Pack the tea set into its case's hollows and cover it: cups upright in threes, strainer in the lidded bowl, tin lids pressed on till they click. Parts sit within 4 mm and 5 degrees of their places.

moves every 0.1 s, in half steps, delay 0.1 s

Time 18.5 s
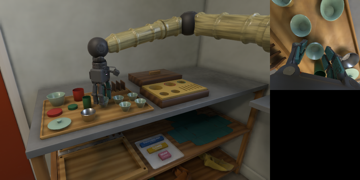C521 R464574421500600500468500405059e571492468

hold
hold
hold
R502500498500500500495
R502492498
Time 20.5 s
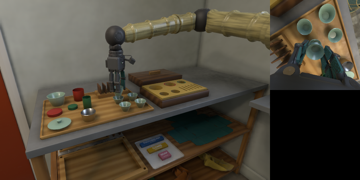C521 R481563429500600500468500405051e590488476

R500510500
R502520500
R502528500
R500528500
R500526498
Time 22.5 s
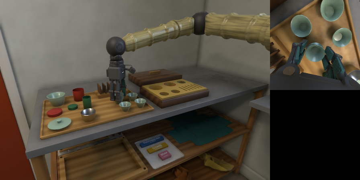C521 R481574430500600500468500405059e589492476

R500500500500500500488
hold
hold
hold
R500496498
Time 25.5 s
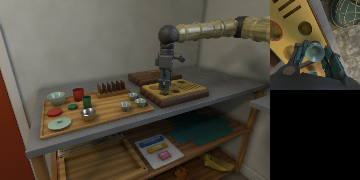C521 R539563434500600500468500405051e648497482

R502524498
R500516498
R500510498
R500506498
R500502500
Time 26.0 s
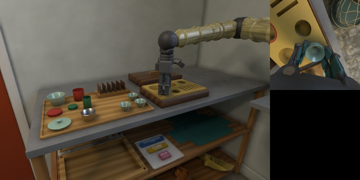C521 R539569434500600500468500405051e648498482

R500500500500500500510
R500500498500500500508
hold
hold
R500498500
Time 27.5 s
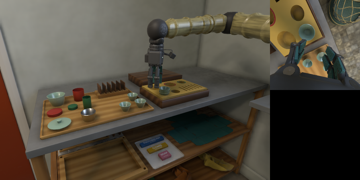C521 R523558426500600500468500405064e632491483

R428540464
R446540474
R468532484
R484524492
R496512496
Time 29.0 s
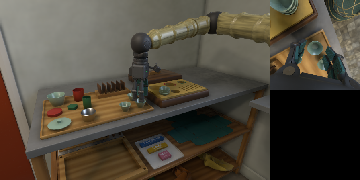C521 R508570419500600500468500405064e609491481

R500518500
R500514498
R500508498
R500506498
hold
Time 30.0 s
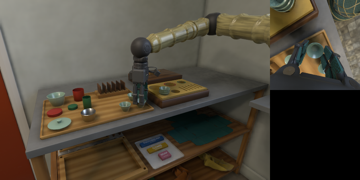C521 R508575419500600500468500405051e608493481

R498478498500500500495
R492458496e498488498
R482438490e488482496
R464436480
R444452472
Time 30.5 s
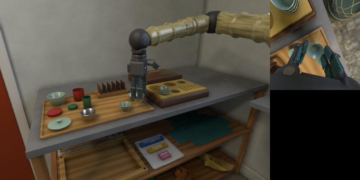C521 R505564418499600500468499405050e607490480

R436480468
R440502470
R456514478
R474516486
R488510494
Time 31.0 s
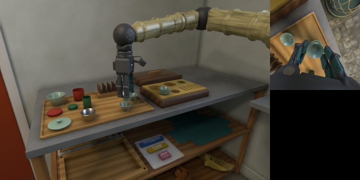C521 R491562411500600500468500405050e591486476

R498504498
hold
hold
hold
hold
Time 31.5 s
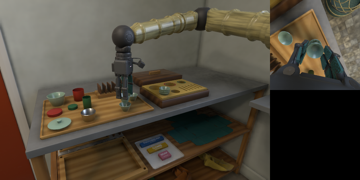C521 R491563410500600500468500405050e590486475

R500510498
R502520498
R502528498
R500528500
R500526500e498518502
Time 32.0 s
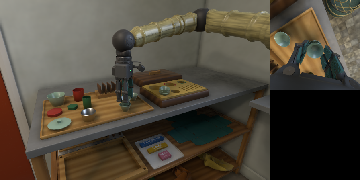C521 R491568410500600500468500405050e589488475

R500522498
R500514498
R500506500
R500502500
R500502498500500500510
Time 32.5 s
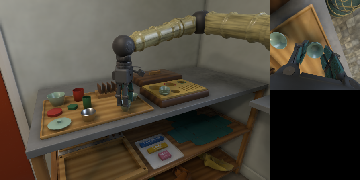C521 R491572410500600500468500405050e589491476

R500500498500500500508
hold
hold
R500500500
R500506500
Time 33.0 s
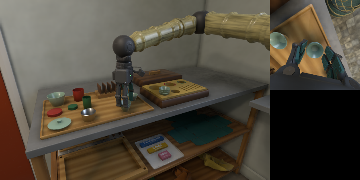C521 R491572410500600500468500405059e589491476

R500510500
R500510498
R500506498
R500504498
hold
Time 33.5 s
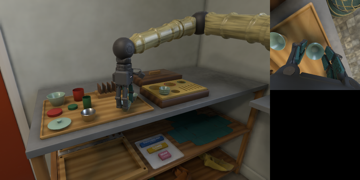C521 R491574410500600500468500405059e589491475

R500500500500500500488
hold
hold
hold
R500490498
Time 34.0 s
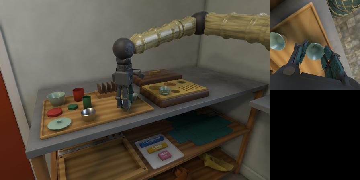C521 R491574410500600500468500405051e589491476

R500474500502500500495
R504458514
R512446538500500500500
R522448566
R527464590e570502518
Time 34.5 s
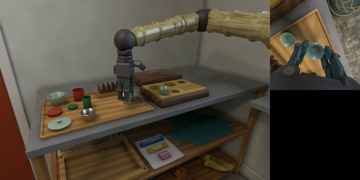C521 R492565416499600500468500405051e592488476

R527482592
R525496582
R518502560
R512508536
R506508518
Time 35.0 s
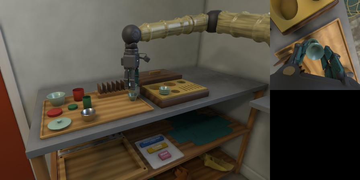C521 R498562437500600500468500405051e609489481

hold
hold
hold
hold
hold
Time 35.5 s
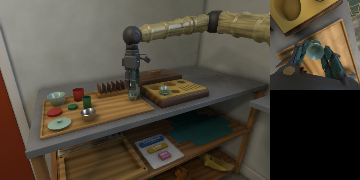C521 R499563438500600500468500405051e610490481

R498510498
R498520498
R498528498
R498528498
R500524498
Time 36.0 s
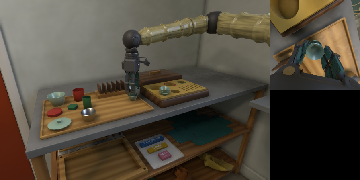C521 R499568438500600500468500405051e609491481

R500518498
R500512498
R500506500
R500504500
R500502498500500500510
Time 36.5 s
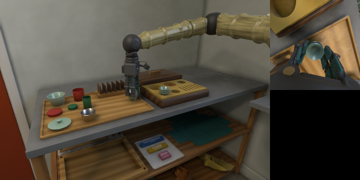C521 R499572438500600500468500405051e609492481

R500500498500500500508
hold
hold
hold
R500504498
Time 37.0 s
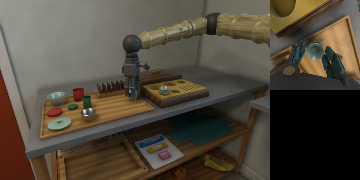C521 R499572438500600500468500405059e608492481

R500510498
R500512500
R500508500
hold
hold
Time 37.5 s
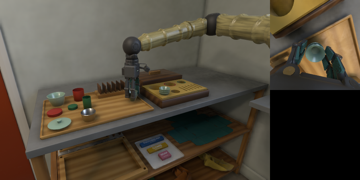C521 R499575438500600500468500405059e608493481

R500498498500500500488
hold
hold
hold
R500496500
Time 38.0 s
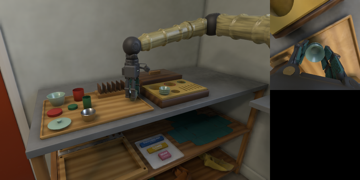C521 R499574438500600500468500405051e608493481

R500484500500500500495e502500500
R504468498e506496500
R520444498500506500500e524488502
R538426500500514500500
R562428504500522500500
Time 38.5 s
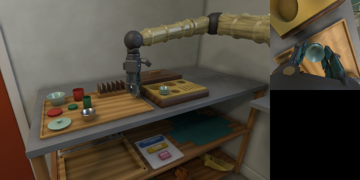C521 R501566438499600500465500406051e611492481

R582440505500530500500
R594454505500534498500
R600464505500534498500
R600474505500536498500
R602482505500536498500
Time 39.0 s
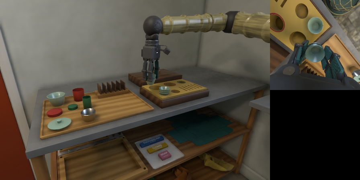C521 R524553440499600501440500420051e634490483

R602490503498536498500
R602498503498536498500
R592508505500534498500
R578520505500528498500
R550534502500518498500
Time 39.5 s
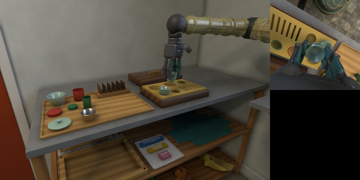C521 R550552441499600500418499443051e662498480

R524544500500508498500
R506538498
R500524498
R502510498
hold
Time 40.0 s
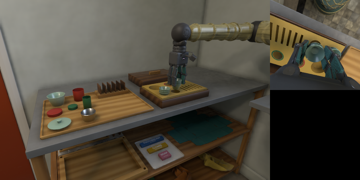C521 R555561442500600500415500447051e669503478

hold
hold
hold
R498508498
R498518498
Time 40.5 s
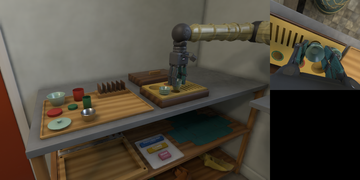C521 R555561442500600500415500447051e670503478

R498526500
R498526500
R500522498
R500516498
R500510498
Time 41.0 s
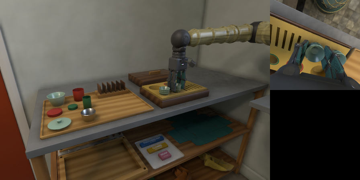C521 R555568442500600500415500447051e669503478

R500506498
hold
R500500498500500500510
R500500498500500500508
hold
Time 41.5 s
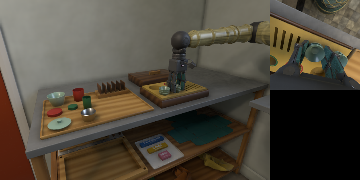C521 R555569442500600500415500447054e669503478

hold
R500496500
R500482500
R500464498
R498446498
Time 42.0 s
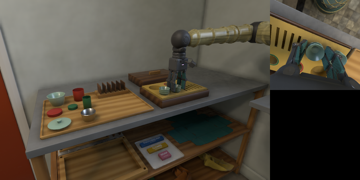C521 R555567442500600500415500447059e669503478

R496436500
R476442508
R452454518500502500460
R424472529500504498460e430474520
R406484537500504498460
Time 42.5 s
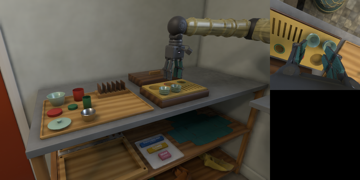C521 R548553444500600500414500448051e664499479

R396494541500504500475
R392496543
R394500541502504502500
R394504541502504502500
R396510543502504502500
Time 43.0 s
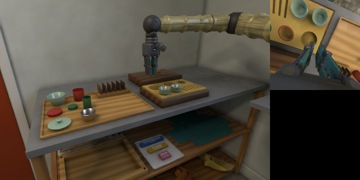C521 R520551455501600500413500452016e639492483

R396514543502504502500
R396516541500504502500e404494493
R400518539500504502500e410502491
R414524535
R430524530504502502500
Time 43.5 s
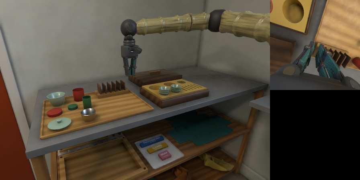C521 R493555466501600499411500455016e614488481

R456522518
R478518510
R492512504
hold
hold
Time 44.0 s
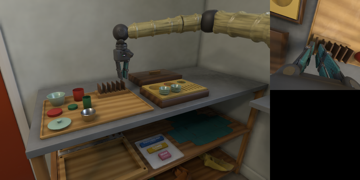C521 R484560470500600500411500455016e603489479

hold
hold
hold
R498510498
R498520498500502500500
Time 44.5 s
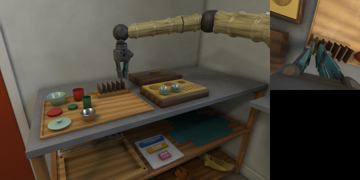C521 R484560470500600501411500455016e603489479

R498526500
R498526500
R500522498
R500518498
R500512498
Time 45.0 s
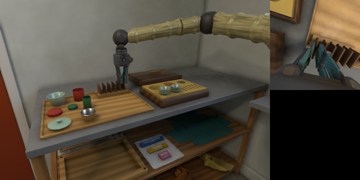C521 R484567470500600501410500456016e602491479

R500508498
hold
R500500500
R500498500500500500484
hold
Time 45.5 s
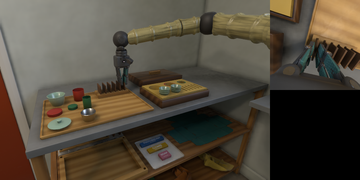C521 R484569470500600501410500456016e602492479

hold
hold
R500496498
R500484498
R500468498
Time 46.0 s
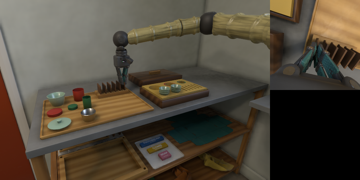C521 R484568470500600501410500456005e602492479

R502452498
R508442498
R534444496
R564454494e562496510
R588464493e588508515
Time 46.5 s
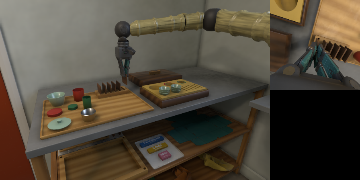C521 R489556470500600501410500456005e606487480

R600474491
R604484491
R608488491
R608490491
R608494491
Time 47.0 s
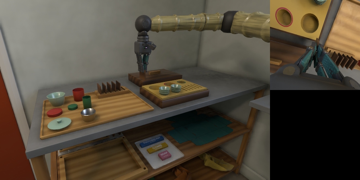C521 R516550468499600501410499456005e632490483

R608496491
R606498491
R608500491
R608500489
R608502489
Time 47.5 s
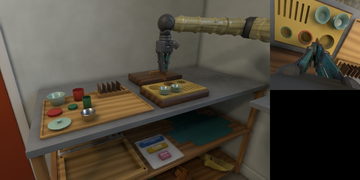C521 R544549466499600501410499456005e661498480

R608504491
R608506491
R606508491
R604510491
R602514491
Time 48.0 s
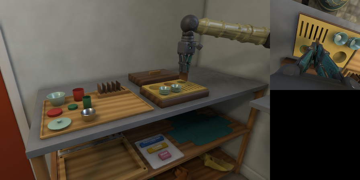C521 R573551464499600501410499456005e689511470

R588516493e578538447
R570516494
R544516496
R522512498
R508508498
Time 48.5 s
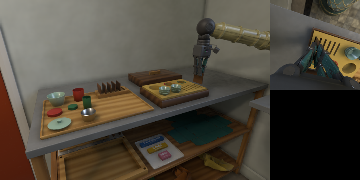C521 R591555463499600500410500456005e709521457

hold
hold
hold
hold
hold
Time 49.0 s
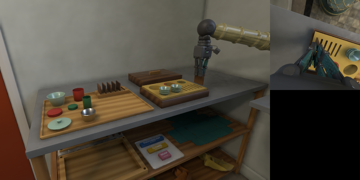C521 R592556463500600500410500456005e710522457

hold
R498508500
R494518500
R496528500
R498534500
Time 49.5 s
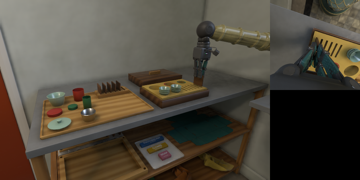C521 R591559463500600500410500456005e709522457

R500532500
R500528498
R500520498
R500516498
R500510500
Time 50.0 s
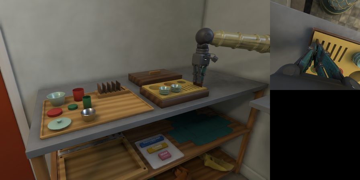C521 R591566463500600500410500456005e710522456

R498506500
hold
R500500498500498500510
R500500498500498500507
hold
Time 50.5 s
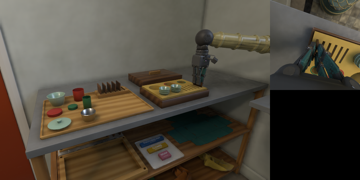C521 R591568463500600500411500455016e711522456

hold
R500496500
R500482500
R498466498
R498450498
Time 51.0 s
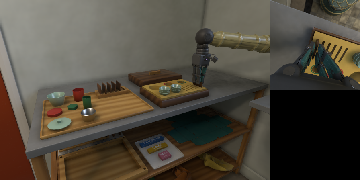C521 R591565463500600500411500455013e710522456

R492440498
R466446500
R434458502500500500503
R406470503
R394480503
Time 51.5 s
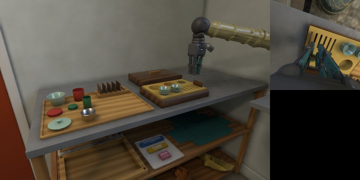C521 R582552463500600500411500455016e702518462

R388488503
R388494503
R388498503
R388500503
R388502503
